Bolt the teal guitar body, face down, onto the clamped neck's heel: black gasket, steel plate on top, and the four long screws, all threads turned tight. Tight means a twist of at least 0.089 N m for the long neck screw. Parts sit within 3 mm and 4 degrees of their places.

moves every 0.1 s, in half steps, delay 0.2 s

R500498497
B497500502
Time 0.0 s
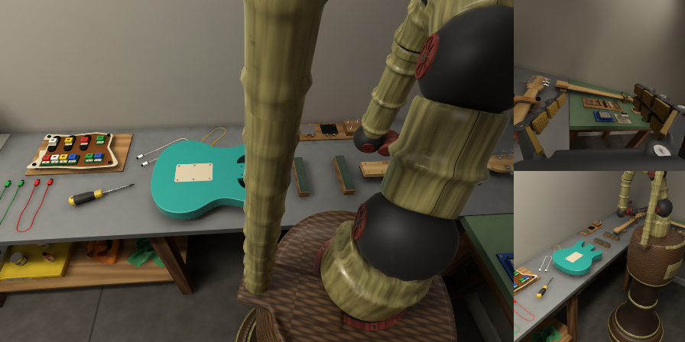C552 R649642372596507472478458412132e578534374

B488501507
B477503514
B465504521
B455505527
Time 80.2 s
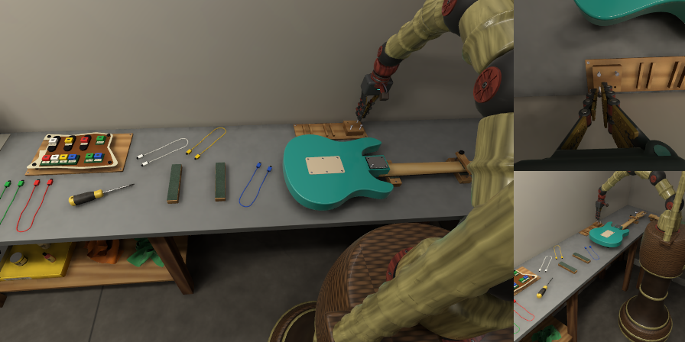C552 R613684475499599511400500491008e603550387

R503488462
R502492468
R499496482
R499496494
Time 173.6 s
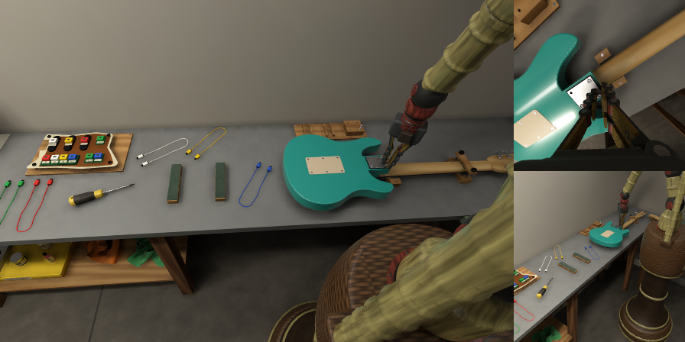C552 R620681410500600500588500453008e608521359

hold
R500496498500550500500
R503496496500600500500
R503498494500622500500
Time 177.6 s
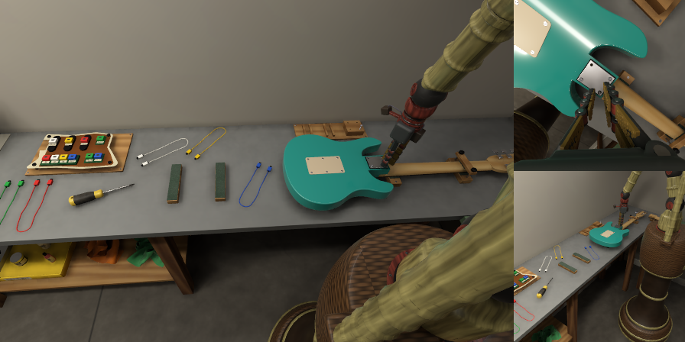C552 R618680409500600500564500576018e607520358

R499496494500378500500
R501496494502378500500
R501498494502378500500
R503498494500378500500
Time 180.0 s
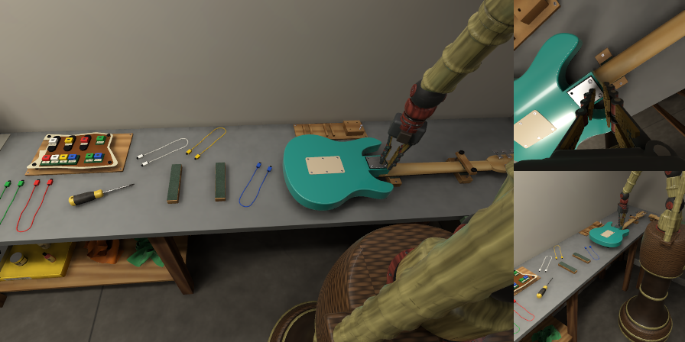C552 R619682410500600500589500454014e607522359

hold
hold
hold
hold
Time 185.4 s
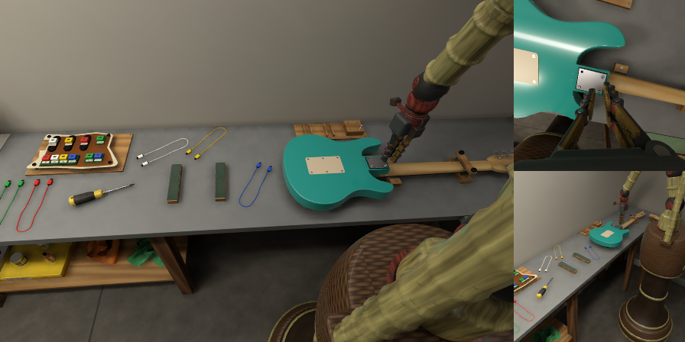C552 R618675411500600500591500541018e606517356

R496500554500394502500
R496498554500394500508
R494496550502394500500
R494496550502394500500
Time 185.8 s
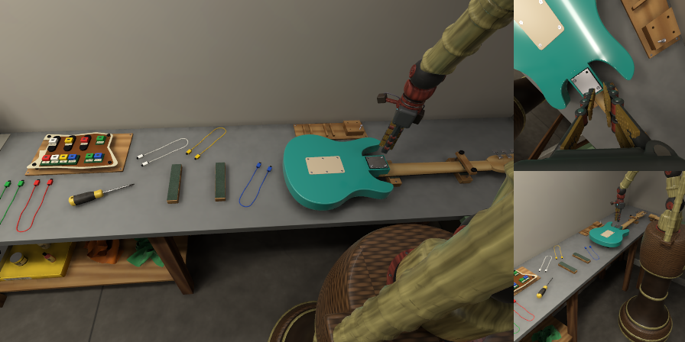C552 R617673421499600500538500593019e605519360

R496494552502394500500
R496496554502392500505
R494498554502394500500
R494502554502400500503
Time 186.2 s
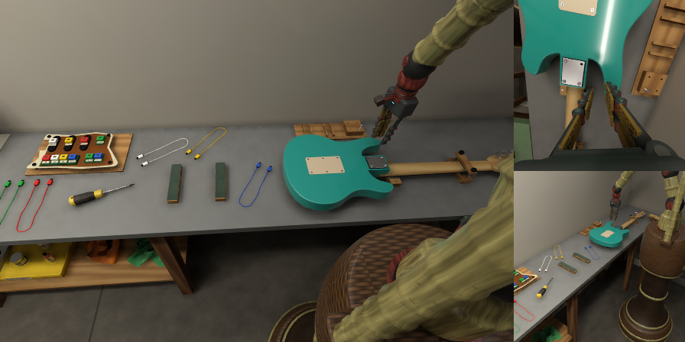C552 R617673431500600500471500596026e604523365

R495506558504408499500
R496512562506422499500
R494520564508436500500
R493526566511448498500
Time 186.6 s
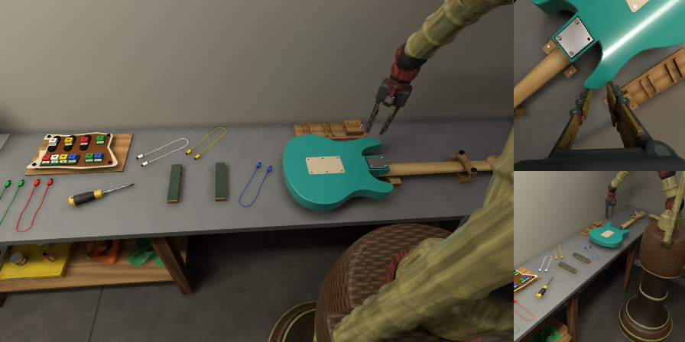C552 R615674445500600501410500543032e604529371

R493528568513458498500
R493526558511466498500
R496518542508476500500
R497508524506486499500
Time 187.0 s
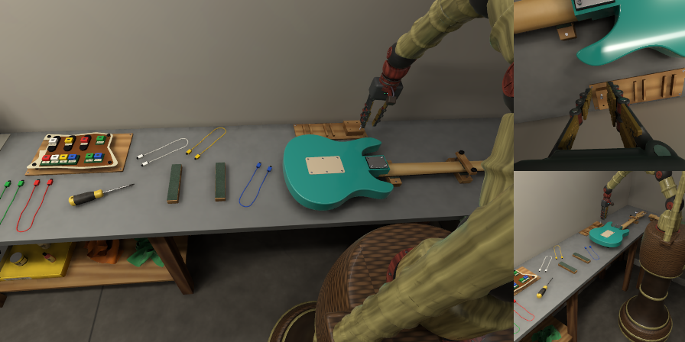C552 R614678457500600506400499507032e603539378

hold
hold
hold
hold
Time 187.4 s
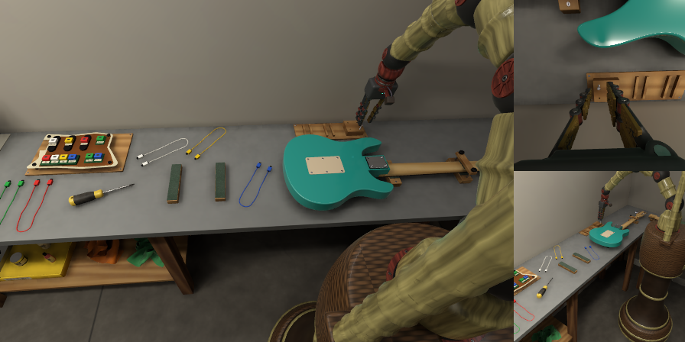C552 R614682466499599510400500491032e603543381

hold
hold
hold
R500496498
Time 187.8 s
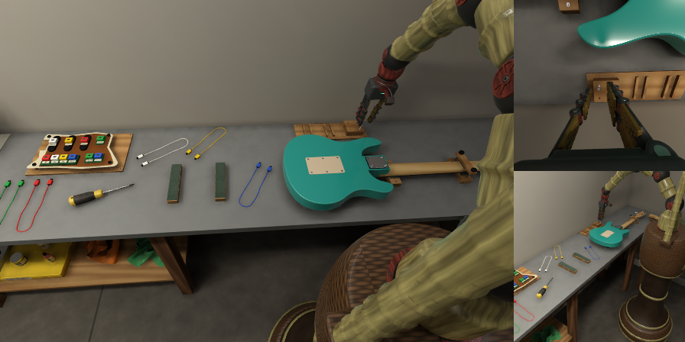C552 R614682466499599510400500491032e603543381

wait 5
R500498498
hold
hold
hold
R501508496502500500493
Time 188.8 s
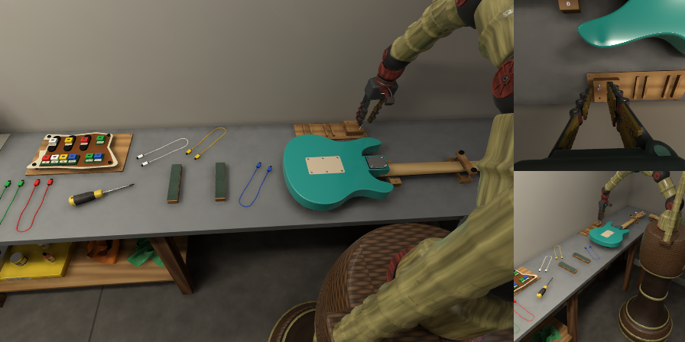C552 R614683466499599510400500491032e603543381

R501520494502500500486
R501528494
R500524498
R500518498
R498512498500500500500
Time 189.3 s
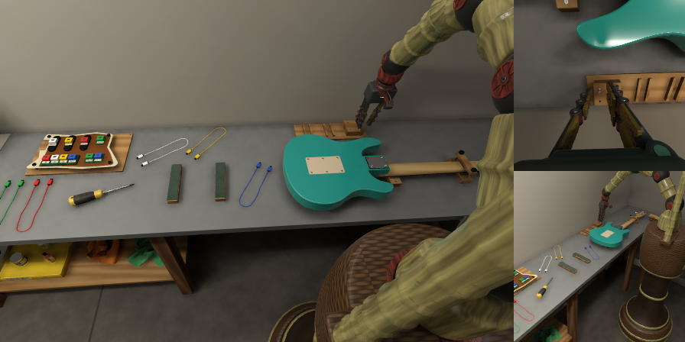C552 R614687465499599511400500491029e604546382

R499506496
hold
hold
R500496498500500500482
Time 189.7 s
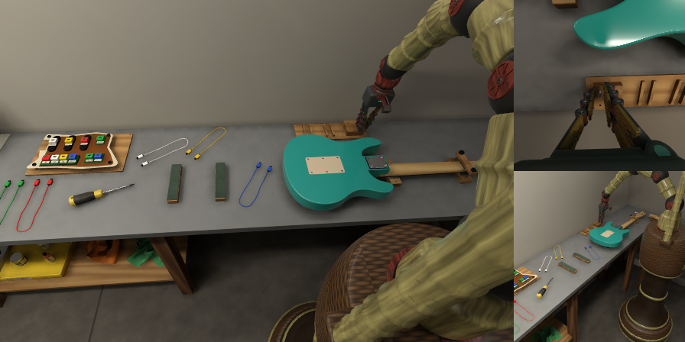C552 R614691465499599511400500491018e604548383

hold
hold
R498496498
hold
hold
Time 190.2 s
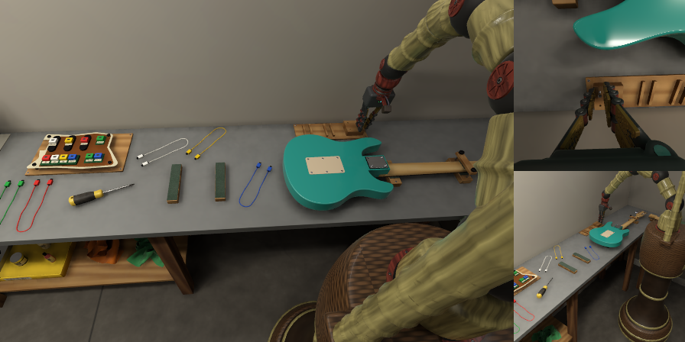C552 R614691465499599511400500491015e604548383

hold
hold
hold
hold
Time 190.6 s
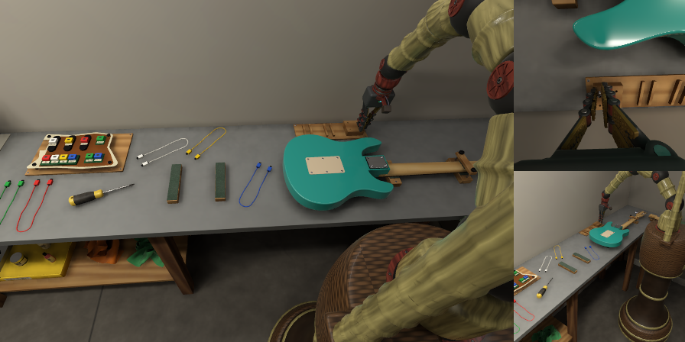C552 R614691465499599511400500491008e604548383

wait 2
R500494498
R500482498
R500468498
R498456498
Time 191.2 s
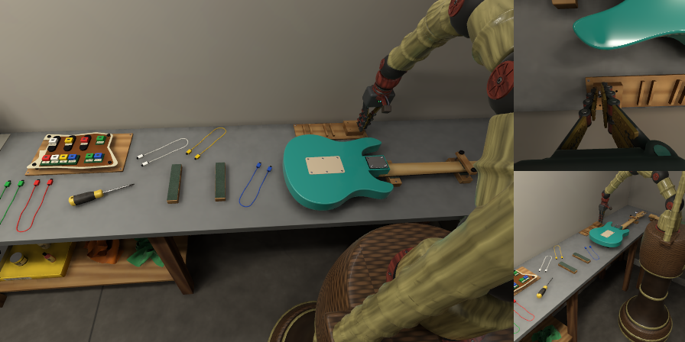C552 R614690465499599510400500491008e604548383

R498452498
R500456498
R500468498
R500482498
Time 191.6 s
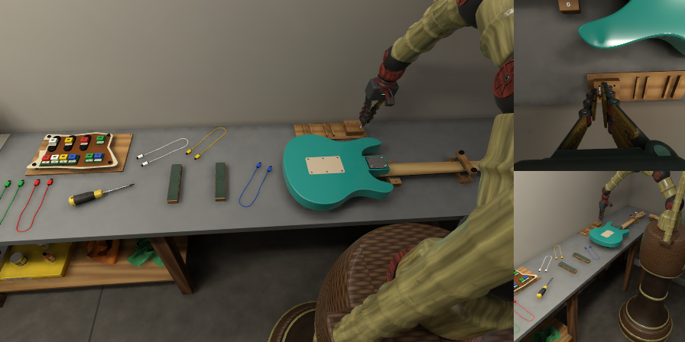C552 R614683465499599511400500491008e604543381

hold
hold
hold
R500482488
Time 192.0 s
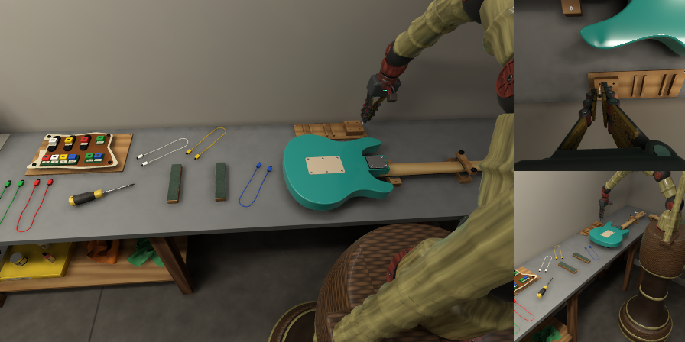C552 R614679465499599510400500491008e604541380

R501464476
R500448459
R497444440
R491456421
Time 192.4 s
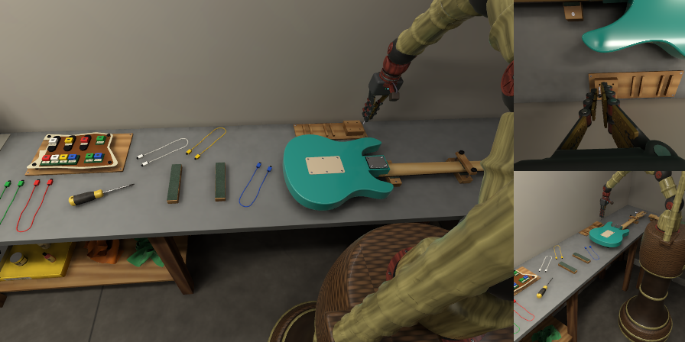C552 R614675462499599511400500491008e603537377

R484472405
R478486392
R476494390
R475498387
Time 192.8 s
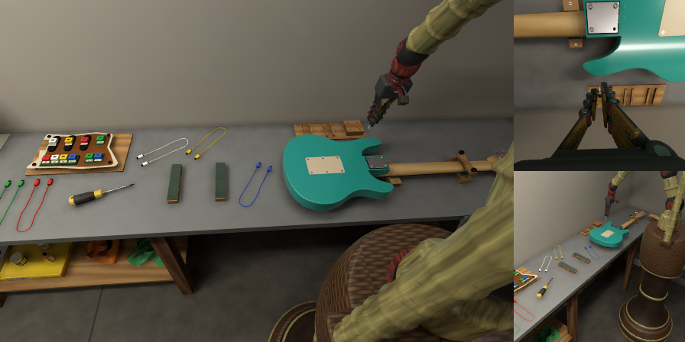C552 R612667445499599512400500491008e602524367

R476498393
R481498411
R487502432
R493510460
